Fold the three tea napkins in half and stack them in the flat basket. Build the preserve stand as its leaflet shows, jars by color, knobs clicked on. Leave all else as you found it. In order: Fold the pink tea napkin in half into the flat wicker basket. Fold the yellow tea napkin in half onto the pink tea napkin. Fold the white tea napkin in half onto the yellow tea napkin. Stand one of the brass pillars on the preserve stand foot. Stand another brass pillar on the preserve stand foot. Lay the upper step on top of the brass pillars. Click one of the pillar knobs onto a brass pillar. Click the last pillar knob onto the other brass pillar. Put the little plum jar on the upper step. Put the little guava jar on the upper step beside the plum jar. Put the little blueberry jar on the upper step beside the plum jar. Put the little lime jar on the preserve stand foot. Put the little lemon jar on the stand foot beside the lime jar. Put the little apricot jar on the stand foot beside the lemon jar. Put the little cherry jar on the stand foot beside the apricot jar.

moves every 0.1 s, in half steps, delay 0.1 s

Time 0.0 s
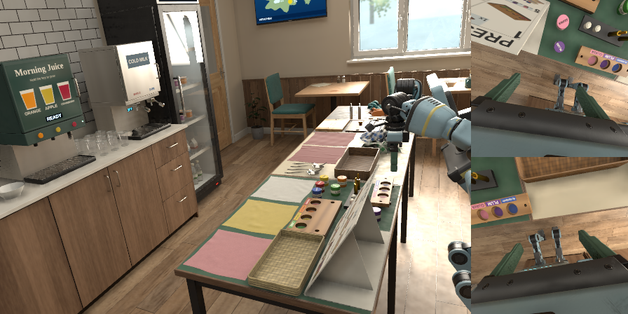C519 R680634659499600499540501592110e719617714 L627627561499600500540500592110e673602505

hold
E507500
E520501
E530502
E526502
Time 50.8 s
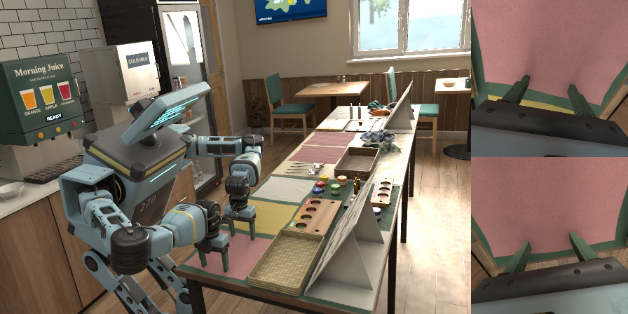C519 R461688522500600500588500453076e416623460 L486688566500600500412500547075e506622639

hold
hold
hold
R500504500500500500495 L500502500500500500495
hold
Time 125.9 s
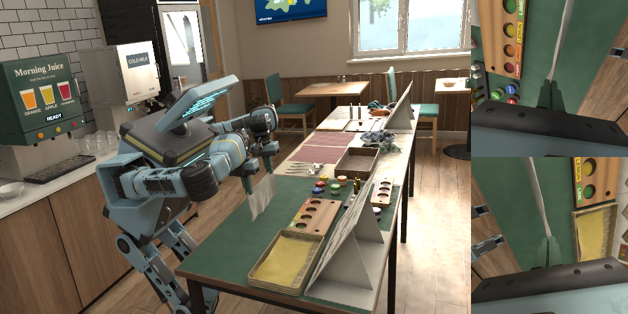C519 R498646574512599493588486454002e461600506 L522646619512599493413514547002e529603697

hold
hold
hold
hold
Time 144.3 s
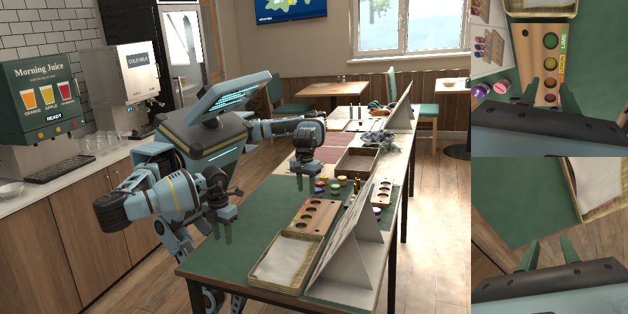C519 R472658515500600500575500433041e397611495 L554655582500600500425500567040e581607653

B505509491
hold
hold
hold
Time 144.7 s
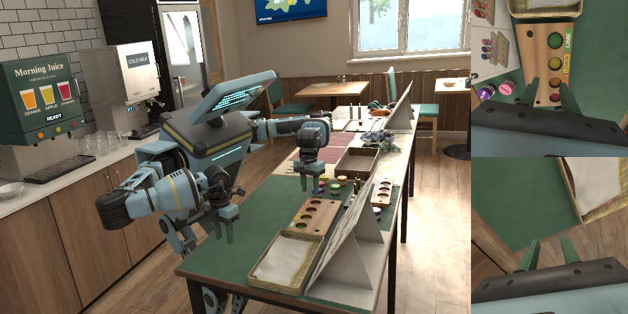C519 R472658515500600500574500432041e398611497 L556655581500600500427500568040e584607652

hold
hold
E504499
E523497
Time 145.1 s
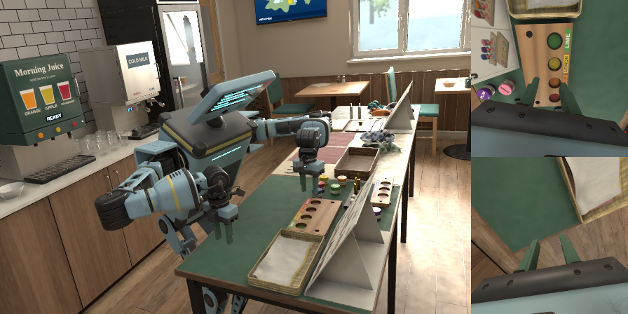C519 R472658515500600500574500432041e398611497 L556655581500600500427500568040e584607652

E554492
E586488
E605485
E606485
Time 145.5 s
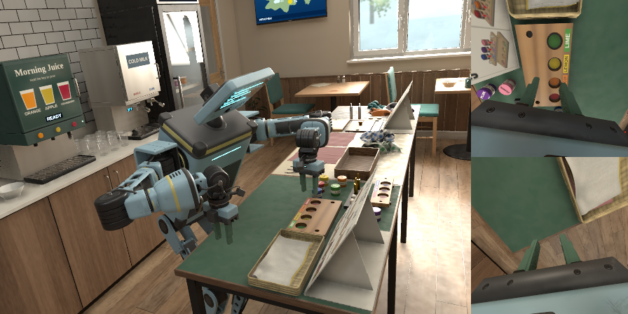C519 R472658515500600500574500432041e398611497 L556655581500600500427500568040e584607652

E586488
E553492
hold
hold
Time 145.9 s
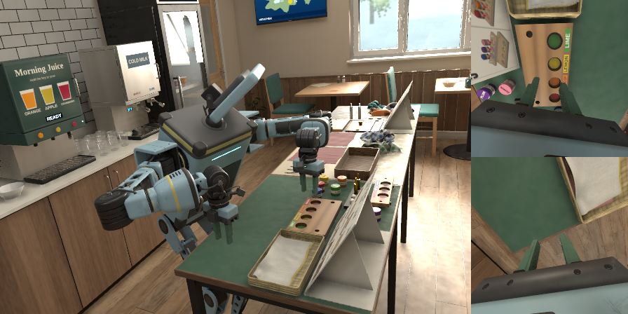C519 R472658515500600500574500432041e398611497 L556655581500600500427500568040e584607652

hold
hold
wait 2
L516500512500498500500
L536500525500494500497
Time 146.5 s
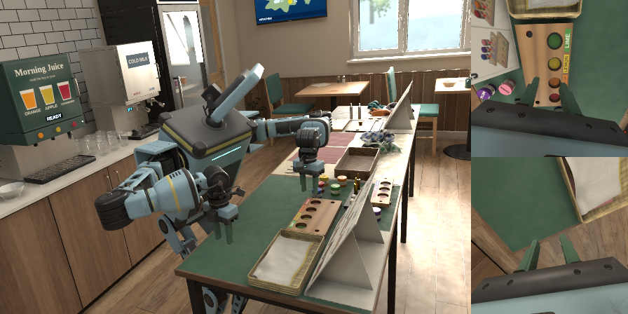C519 R472658515500600500574500432041e398611497 L556655581500600500427500568040e584607653

L556500539500492500500
L567500547500490500500
L572500551500490500500
L572500553500490500500e503500564
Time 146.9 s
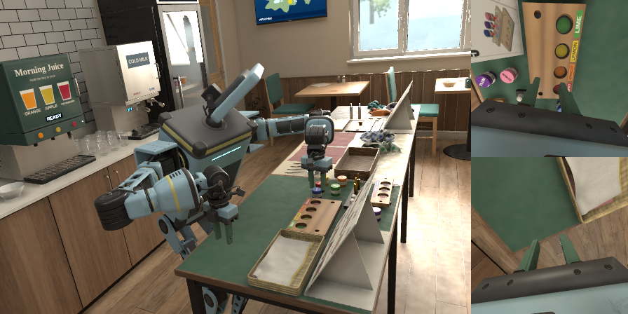C519 R472658515500600500574500432041e398611497 L569655590500600500422500563037e586609667

L572500553500490500500e499496565
L574500550500490500500
L574500550500490500500
L572504551500490500497
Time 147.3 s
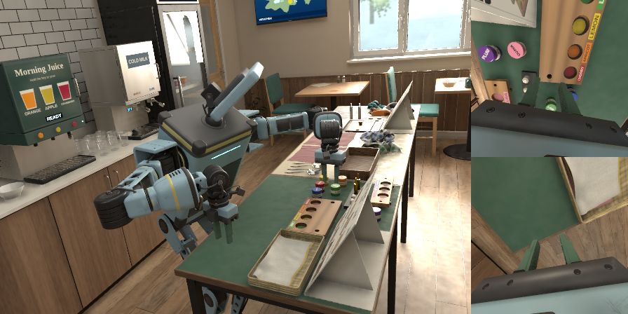C519 R472658515500600500573500432041e398610497 L585655602500600500418500557037e586609680

L572498551500490498500
L572500553502490498500
L572504551500490500500
L567510549500490500500
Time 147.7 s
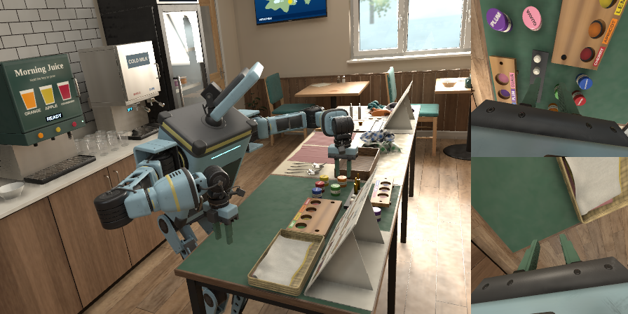C519 R472658515500600500574500432041e398610497 L601655614500600500413500550034e584610689

L559520544
L548526538
L534524528
L523518517e497498510
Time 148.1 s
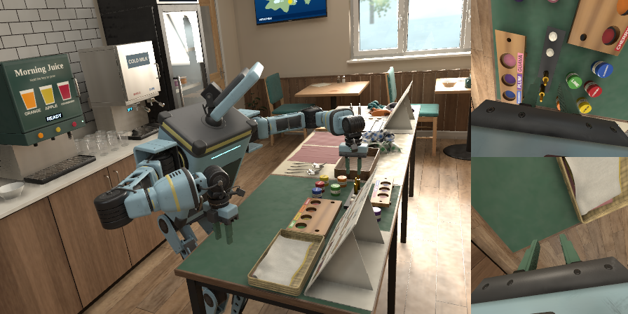C519 R472658515500600500574500432041e398610497 L613660623500600500412500547034e583612694

L511510509
hold
L500498500
hold
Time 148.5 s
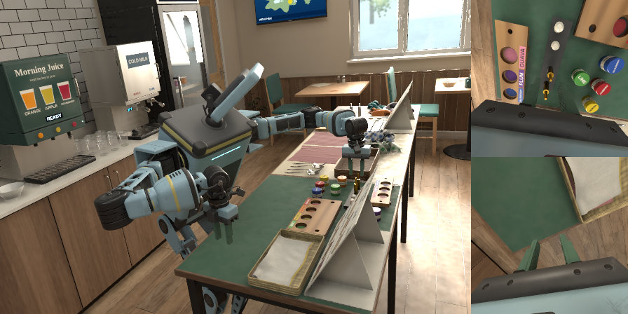C519 R472658515500600500574500432041e398611497 L615662625500600500412500547034e583611694

Re502510498 L500502500e502512498
L500510500
L498518500
L498526498
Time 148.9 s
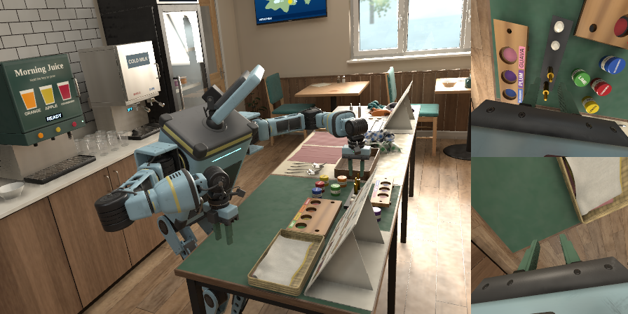C519 R472658515500600500574500432041e398612497 L615663625500600500412500547034e583614695

L498542500500500500495
L500544500
L500542500500500500494
L498536500
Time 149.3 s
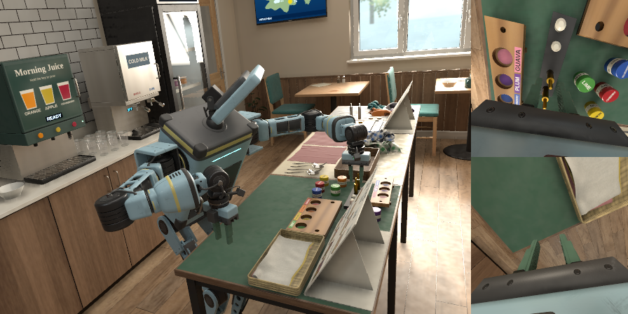C519 R472658515500600500574500432041e398612497 L615672625500600500412500547027e583617695

L498532500
L500524500
L502516500
L500508500
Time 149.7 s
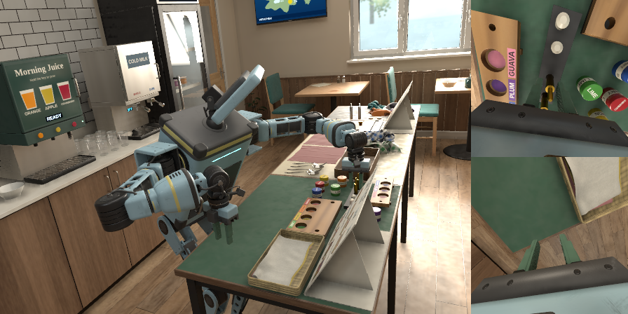C519 R472658515500600500574500432041e398612497 L614678625500600500412500547027e583619694

hold
hold
hold
L500500500500500500472
hold
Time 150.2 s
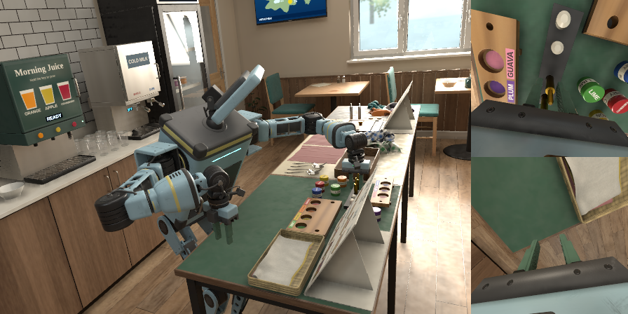C519 R472658515500600500574500432041e398612497 L614678625500600500412500547027e583619694

hold
hold
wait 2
L500498500
L500494500
